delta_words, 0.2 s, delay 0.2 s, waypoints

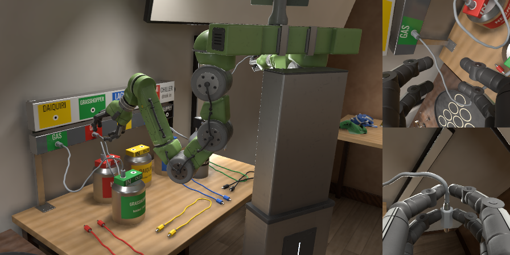R 321 171 1767, -31 12 94, 71 -62 32, 2, tips 18 -8 148, 18 10 148, -18 14 146, -18 -14 145. L -310 400 1259, -61 74 29, 76 65 -7, 34, tips 19 25 147, 18 -25 147, -18 -25 146, -18 25 147. Base. Camera 767, 1 28 96, 100 -4 0

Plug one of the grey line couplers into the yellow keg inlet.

R left 10 near 20 tipaway 3 ccw 2 tipright 4 close 2t500520490i500472485m500477489r500520490 L left 1 up 1 cw 1 close 1t500500500i500500500m500499500r500500500 B501500500
